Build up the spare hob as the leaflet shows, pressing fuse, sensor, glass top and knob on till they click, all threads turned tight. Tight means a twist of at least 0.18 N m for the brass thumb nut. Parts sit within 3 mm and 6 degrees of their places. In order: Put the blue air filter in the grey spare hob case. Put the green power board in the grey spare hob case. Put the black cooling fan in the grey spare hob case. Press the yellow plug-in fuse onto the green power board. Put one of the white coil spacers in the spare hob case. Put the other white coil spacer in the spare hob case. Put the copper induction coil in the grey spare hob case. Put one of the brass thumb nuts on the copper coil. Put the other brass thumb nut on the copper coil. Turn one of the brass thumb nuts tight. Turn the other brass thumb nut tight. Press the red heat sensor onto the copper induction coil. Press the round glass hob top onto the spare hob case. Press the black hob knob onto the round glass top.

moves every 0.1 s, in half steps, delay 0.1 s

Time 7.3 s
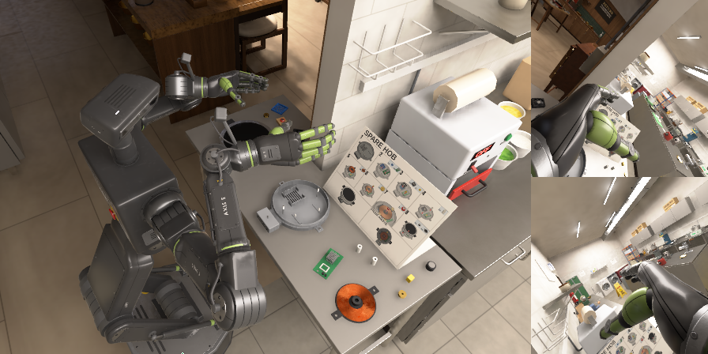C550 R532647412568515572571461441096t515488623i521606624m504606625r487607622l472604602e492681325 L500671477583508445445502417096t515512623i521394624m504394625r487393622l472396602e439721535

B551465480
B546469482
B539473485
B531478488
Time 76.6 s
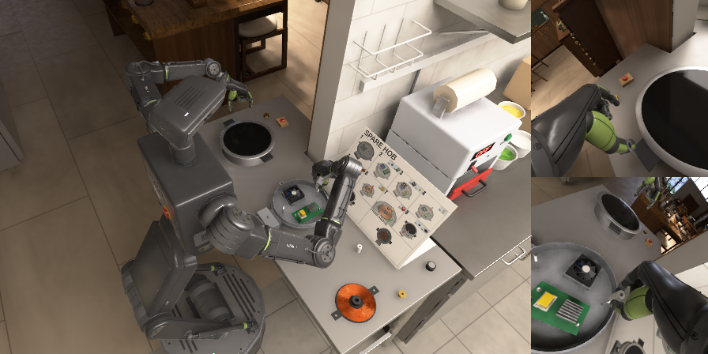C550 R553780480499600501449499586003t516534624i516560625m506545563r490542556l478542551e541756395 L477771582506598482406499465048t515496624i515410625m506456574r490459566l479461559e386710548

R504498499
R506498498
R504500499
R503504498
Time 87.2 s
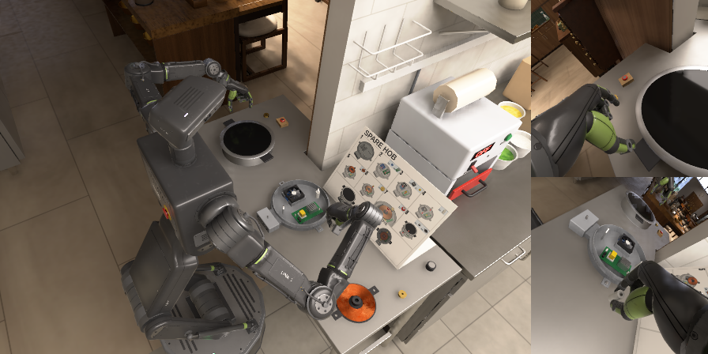C550 R558782437501600500448501585003t515534624i516559626m507545563r490542556l478541551e536757358 L477771582506598482406499465048t515496624i515410625m506456574r490459566l479461559e386710548

R412480549
R412482549
R412486549
R415488546
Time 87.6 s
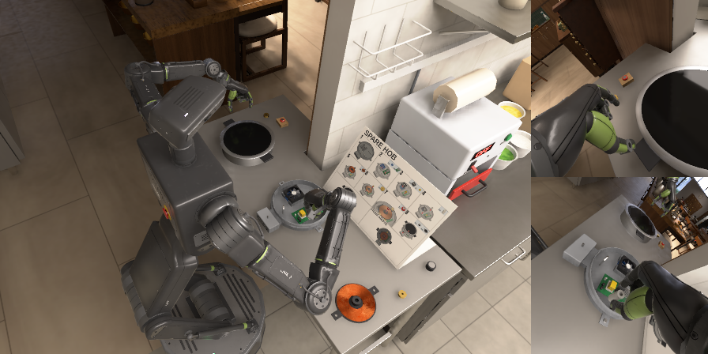C550 R539778448500600500448500585003t515534624i516559626m507545563r490543556l478542551e535761364 L477771582506598482406499465048t515496624i515410625m506456574r490459566l479461559e386710548

R421490541501500502500
R430494537t502509498
R443504530
R454512522
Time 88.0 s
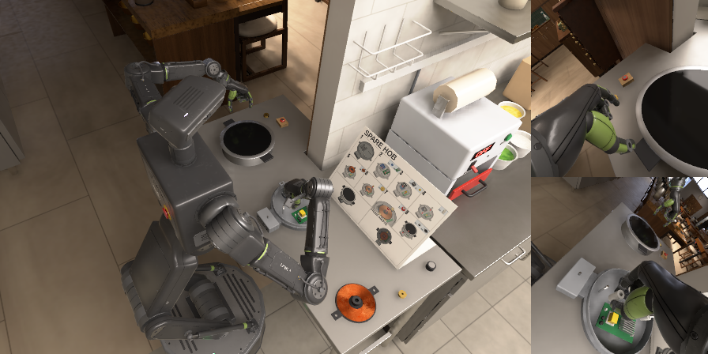C550 R524778457500600500448499585003t515534625i516559626m507545563r490543556l478542551e533765372 L477771582506598482406499465048t515496624i515410625m506456574r490459566l479461559e386710548

R470510513
R488504504
hold
hold
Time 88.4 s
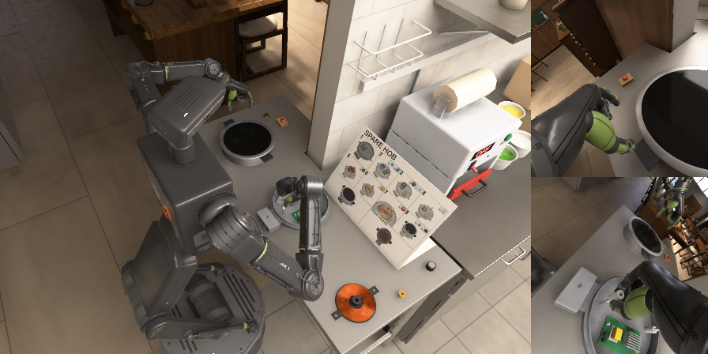C550 R520779459499600501448499585003t516534625i516559626m507545563r490543556l478542551e532766374 L477771582506598482406499465048t515496624i515410625m506456574r490459566l479461559e386710548

hold
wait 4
R502500496
R503500498
R503500500
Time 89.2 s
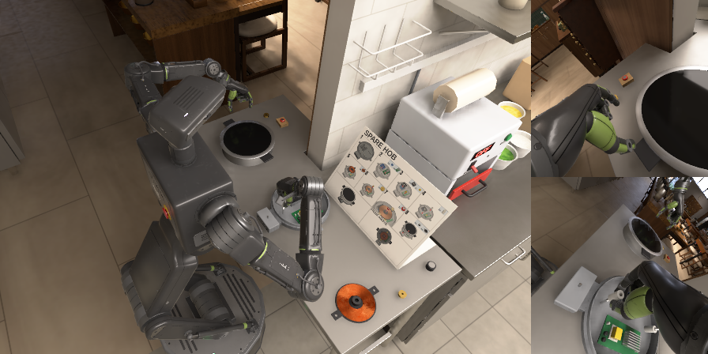C550 R521780459499600501448499585003t516534625i516559626m507545563r490543556l478542551e532766374 L477771582506598482406499465048t515496624i515410625m506456574r490459566l479461559e386710548

R503502500
R502504499
R499506498
R498508497
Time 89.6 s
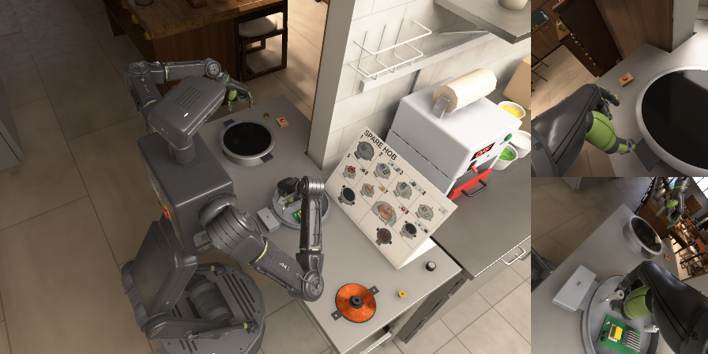C550 R521781459499600501448499585003t516534625i516559626m507545563r490543556l478542551e532766374 L477771582506598482406499465048t515496624i515410625m506456574r490459566l479461559e386710548

R498508497
R500508497
R500510497
R500510497
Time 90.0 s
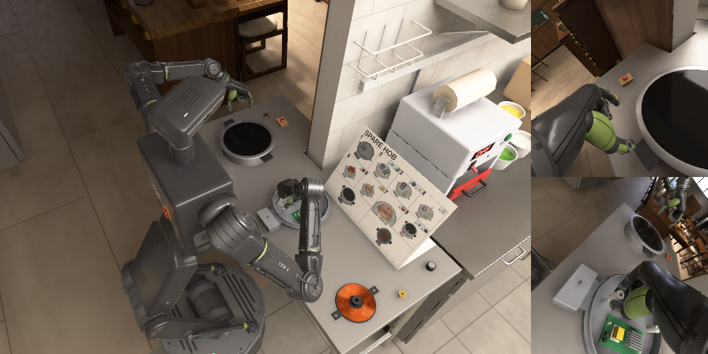C550 R521783459499600501448499585003t516534625i516559626m507545563r490543556l478542551e531767373 L477771582506598482406499465048t515496624i515410625m506456574r490459566l479461559e386710548

R500510497
R500510497
R500510497
R499510496
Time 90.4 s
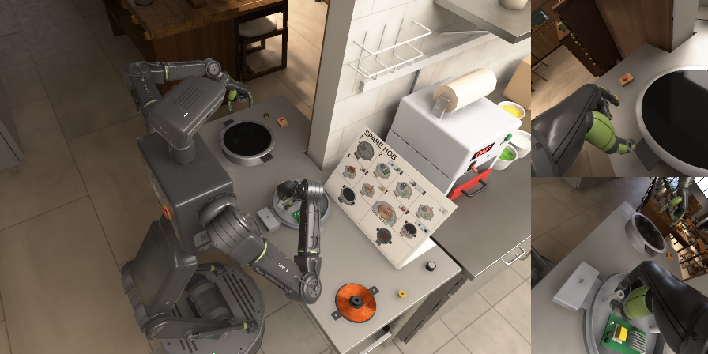C550 R521785459499600501448499585003t516534625i516559626m507545563r490543556l478542551e530768372 L477771582506598482406499465048t515496624i515410625m506456574r490459566l479461559e386710548

R499510496
R500510497
R500510497
R498510497
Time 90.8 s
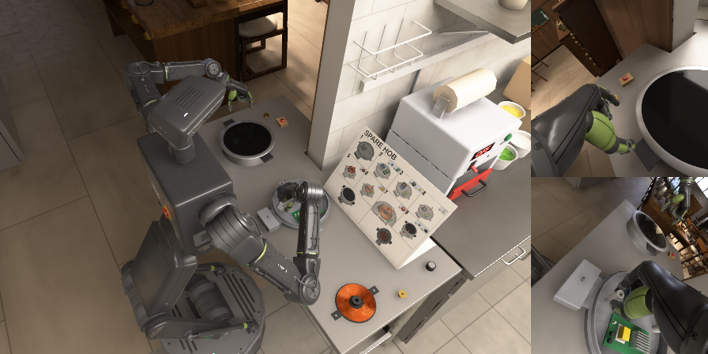C550 R521788459499600501448499585003t516534625i516559626m507545563r490543556l478542551e529768371 L477771582506598482406499465048t515496624i515410625m506456574r490459566l479461559e386710548

R498510497
R500510497
R500510497
R500510497
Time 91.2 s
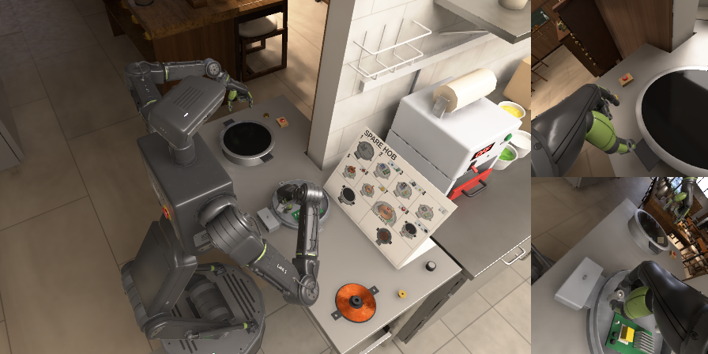C550 R521790459499600501448499585003t516534625i516559626m507545563r490543556l478542551e528769371 L477771582506598482406499465048t515496624i515410625m506456574r490459566l479461559e386710548

R500510497
R500510497
R500510497
R500510497
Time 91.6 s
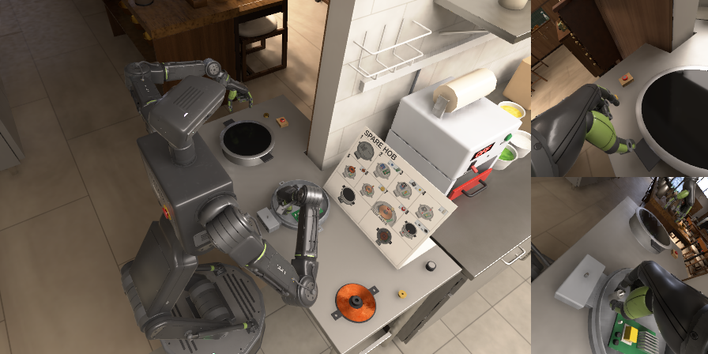C550 R521793459499600501448499585003t516534625i516559626m507545563r490543556l478542551e527769370 L477771582506598482406499465048t515496624i515410625m506456574r490459566l479461559e386710548

R499508498
R499506498
R500504497
R499504496
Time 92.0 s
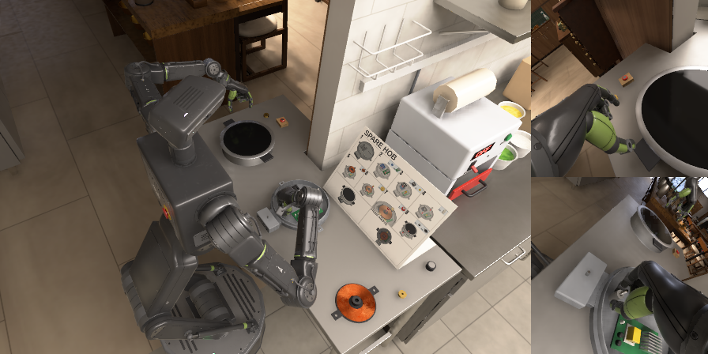C550 R521795459499600501448499585003t516534625i516559626m507545563r490543556l478542551e527770370 L477771582506598482406499465048t515496624i515410625m506456574r490459566l479461559e386710548

hold
R500498497
Rt502509497
hold
